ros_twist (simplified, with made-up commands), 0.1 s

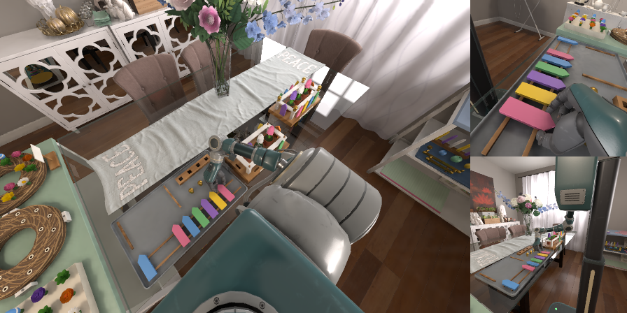R 324 -179 21, -43 1 -90, 0 100 1, 18, tips 15 24 124, 15 71 126, 6 43 74, -10 40 66, -21 39 60. Base. Head -46 60. Camera 99 -52 754, 34 -36 -87, -72 -69 0

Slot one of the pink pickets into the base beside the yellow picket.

twist: {linear: {x: -0.002, y: 0.003, z: 0.021}, angular: {x: -0.01, y: 0.04, z: 0.00}}
gripper: {position: 0.016}
thumb: {thumb_x: 0.000, thumb_y: 0.000, thumb_z: 0.000}
index: {index_x: 0.000, index_y: 0.000, index_z: 0.000}
middle: {middle_x: 0.000, middle_y: 0.000, middle_z: 0.000}
ring: {ring_x: 0.000, ring_y: 0.000, ring_z: 0.000}
little: {little_x: 0.000, little_y: 0.000, little_z: 0.000}
cmd_vel: {linear: {x: 0.000, y: 0.000}, angular: {z: 0.00}}
head: {pan: 0.00, tilt: 0.00}
